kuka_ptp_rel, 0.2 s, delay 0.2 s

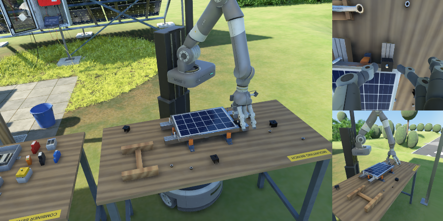R joints -12 29 -17 131 6 23 13, 456 -42 104, 1 -7 -100, 85 -53 5, 50, tips 0 -37 176, 30 110 168, 0 36 178, -30 111 168. Torso joints 866. Base. Camera 1006 -1094 869, -64 58 -51, 71 70 -9

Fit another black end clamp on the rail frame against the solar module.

PTP_REL {A1 0.96, A2 -2.05, A3 4.69, A4 0.84, A5 -1.83, A6 -5.00, A7 -6.84}
GRIP(52.2)
SET_index({index_x 0.0, index_y 0.9, index_z -0.5})
SET_ring({ring_x 0.0, ring_y 1.9, ring_z -1.9})
